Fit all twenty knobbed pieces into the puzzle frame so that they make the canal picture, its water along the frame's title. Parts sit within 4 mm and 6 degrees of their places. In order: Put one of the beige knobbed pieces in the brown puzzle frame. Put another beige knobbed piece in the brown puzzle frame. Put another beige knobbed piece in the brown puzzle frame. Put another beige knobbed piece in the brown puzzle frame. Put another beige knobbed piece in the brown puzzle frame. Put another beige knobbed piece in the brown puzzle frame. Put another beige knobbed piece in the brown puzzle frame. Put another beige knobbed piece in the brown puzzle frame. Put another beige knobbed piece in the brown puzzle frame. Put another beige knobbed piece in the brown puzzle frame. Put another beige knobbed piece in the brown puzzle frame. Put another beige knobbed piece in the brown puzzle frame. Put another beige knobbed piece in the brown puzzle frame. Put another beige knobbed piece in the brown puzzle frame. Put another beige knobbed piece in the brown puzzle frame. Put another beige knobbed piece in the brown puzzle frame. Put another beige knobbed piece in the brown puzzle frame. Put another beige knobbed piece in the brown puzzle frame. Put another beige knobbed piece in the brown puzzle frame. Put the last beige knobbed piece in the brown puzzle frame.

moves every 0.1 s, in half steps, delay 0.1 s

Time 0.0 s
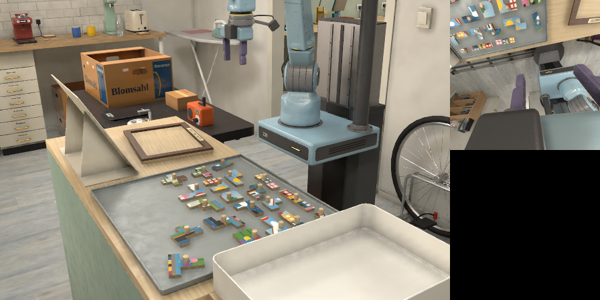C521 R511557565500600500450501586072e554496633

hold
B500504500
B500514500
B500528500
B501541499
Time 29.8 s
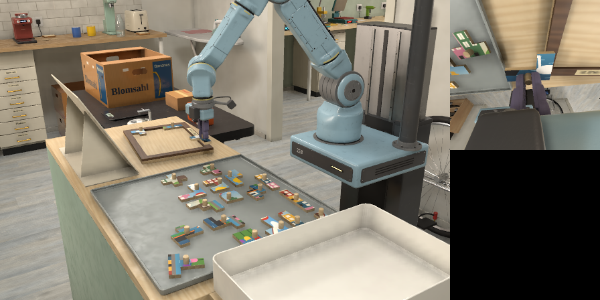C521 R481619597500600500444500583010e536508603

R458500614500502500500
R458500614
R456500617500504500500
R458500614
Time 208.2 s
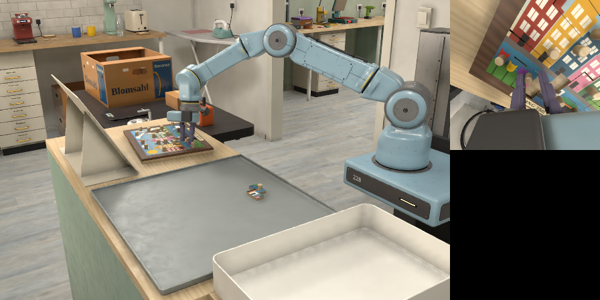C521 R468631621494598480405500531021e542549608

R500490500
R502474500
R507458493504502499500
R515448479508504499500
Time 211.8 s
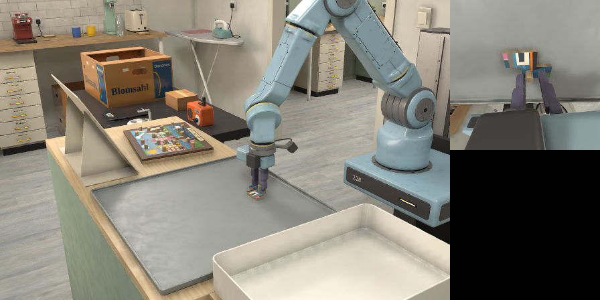C521 R521632529500600500434500575021e564513541

R500506502
R498504500
hold
hold
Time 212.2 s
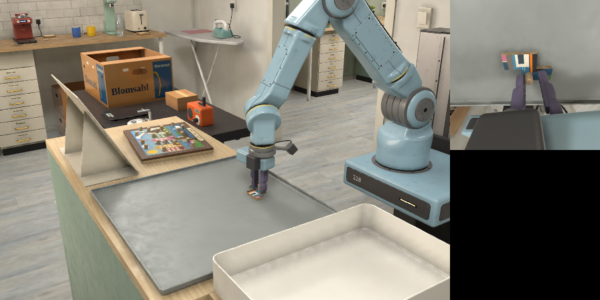C521 R521633529500600500434500575021e563514540

hold
R500500500500500500479
hold
hold
hold
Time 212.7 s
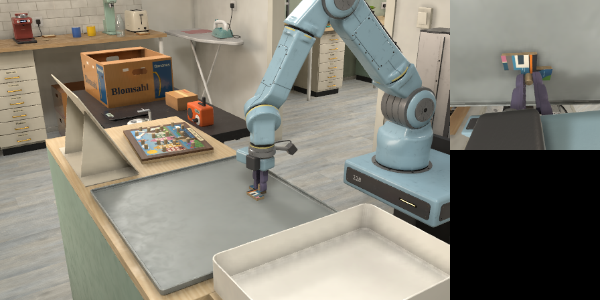C521 R521633529500600500434500575011e563514540

hold
hold
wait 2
R500484500
R500466502
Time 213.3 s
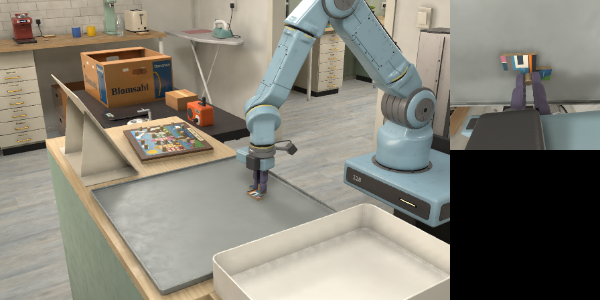C521 R521633529500600500434500575010e563514540

R494450513498508500500
R484444527500518500500
R465452556500530500500
R450468581500538500500
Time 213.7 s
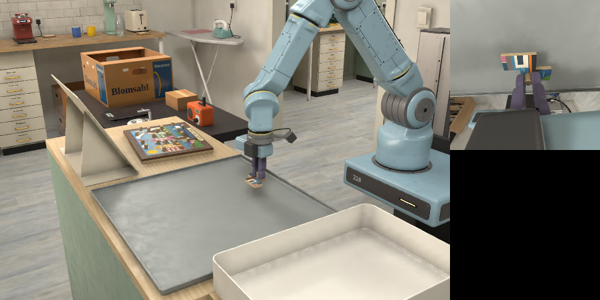C521 R519624532500600500439500579010e568509544

R441484597500544500500
R441494599500546500500
R441500599500546500500
R441500599500546500500
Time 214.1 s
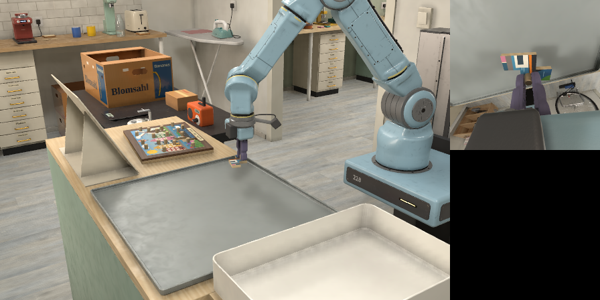C521 R508619551500600500467500594010e565510552

R439500599500548500500
R441500599500546500500
R442502601500546500500
R441502599500546500500
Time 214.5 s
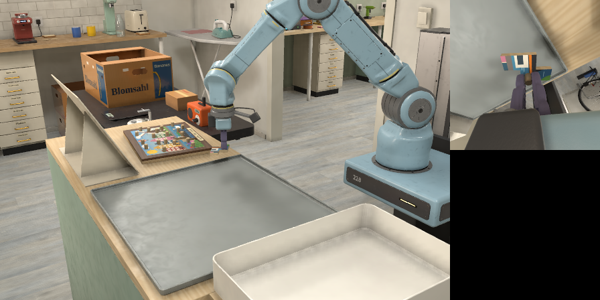C521 R495619573500600500501500600010e556516559

R439500599500548502500
R439500599502548502500
R441500599502546500500
R443502597500546500500
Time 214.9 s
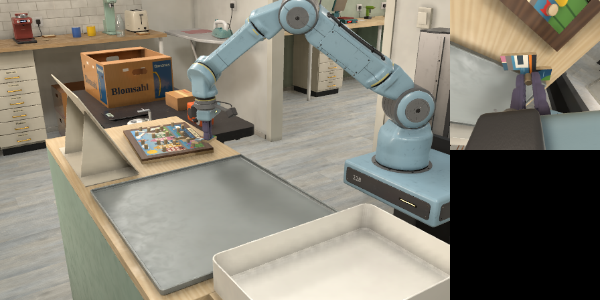C521 R480619597500600500541500591010e544529570

R443502597500546502500
R446504592500546502500
R452510581500546500500
R460516565500544500500
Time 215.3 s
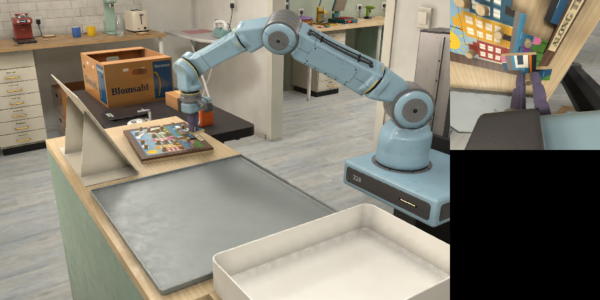C521 R470620615500600500566500575010e537541579

R473524543500534502500
R484530527500524502500
R492528513500514502500
R497522505
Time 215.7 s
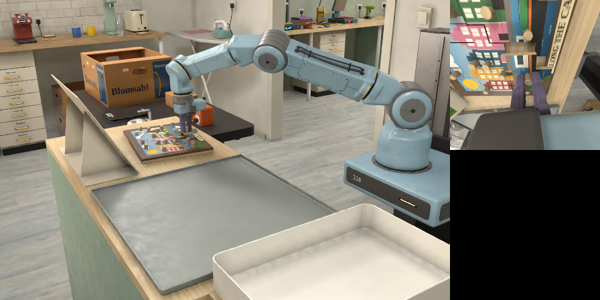C521 R463625626500600500584500554010e532555588

R500514500
R500510500
hold
hold
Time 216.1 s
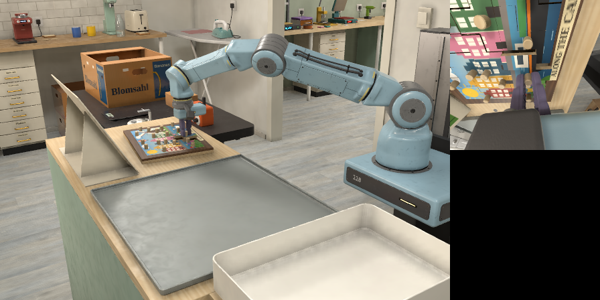C521 R463628626500600500585500553010e532556588

hold
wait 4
R500502500
R500504498
R500508498
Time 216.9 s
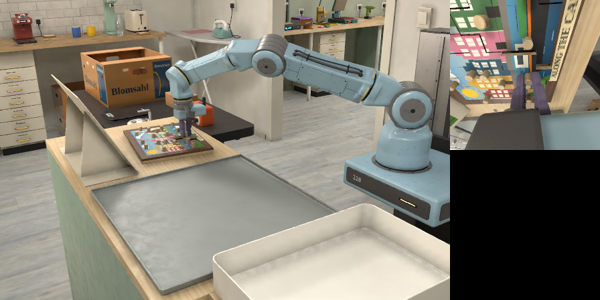C521 R463629626500600500585500553010e532557588

R500508500
R500506500
R500506500500502500500
R500508500
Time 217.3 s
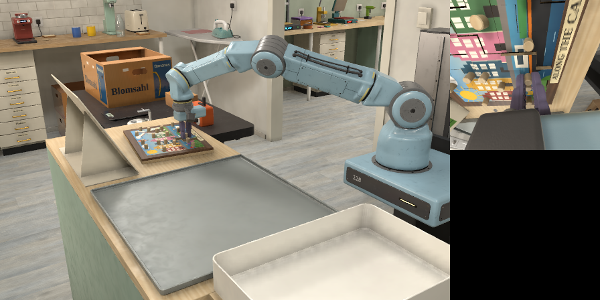C521 R463630626500600500585500553010e532557588

R502508500
R502508500
hold
R500504500
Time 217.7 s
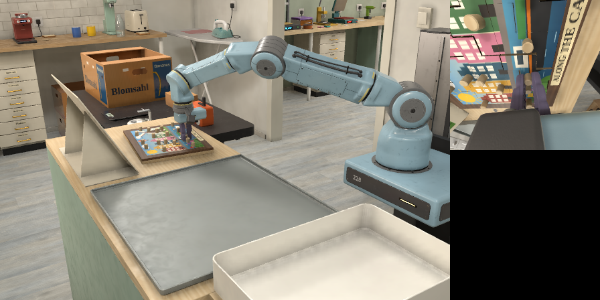C521 R463632626500600500585500552010e531558588

hold
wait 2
R500500500500500500510
hold
hold
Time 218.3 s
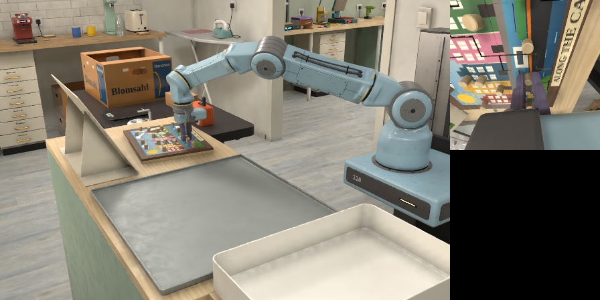C521 R463632626500600500585500552010e531558588

hold
R500492500
R498476500
R500456498
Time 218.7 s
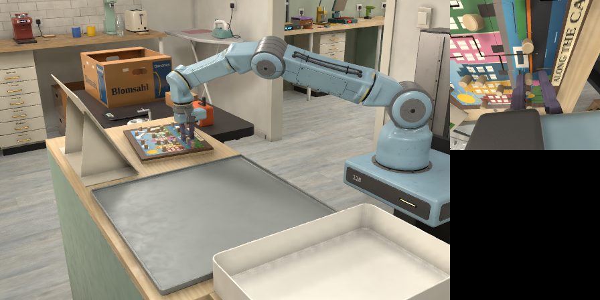C521 R463631626500600500585500552021e531558588

R501438494
R506426487
R509420480
R514416475
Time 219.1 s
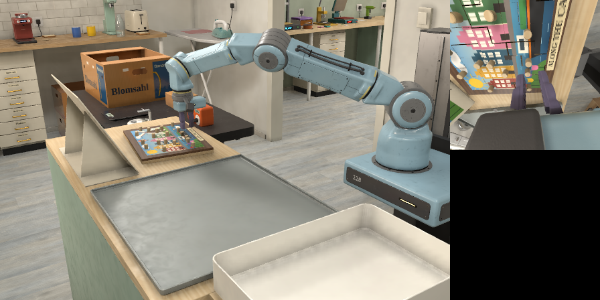C521 R464617624499600500585500552021e535548585

R515418469
R517420467
R517424465
R518424463
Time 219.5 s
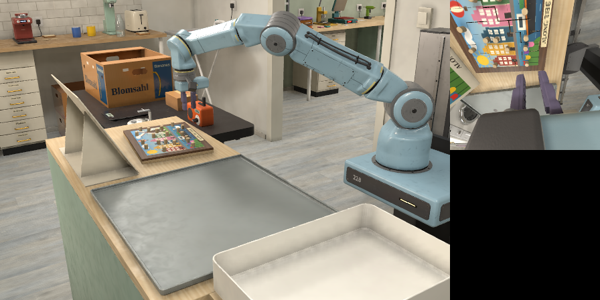C521 R467601619499600500585501552021e539539581

R520424460e523458466
R518430463
R515442467
R509462480
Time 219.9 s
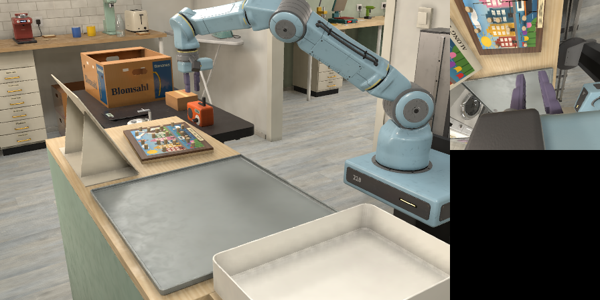C521 R471585610499600500585500552021e544529574

R505484491
hold
hold
hold
